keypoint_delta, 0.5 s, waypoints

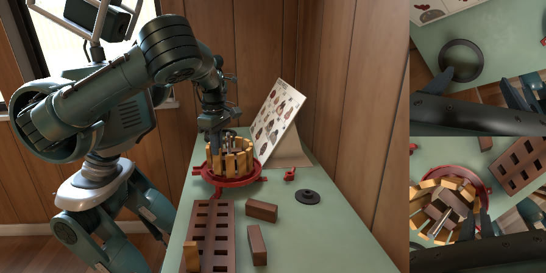R 7 323 678, 0 100 0, -56 0 -83, 11. L 34 311 1081, 1 100 -1, -57 0 -82, 91. Base. Camera 480, -4 38 93, 100 10 0

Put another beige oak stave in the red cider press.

R500503499495500492507500510 L500500500 B500500500
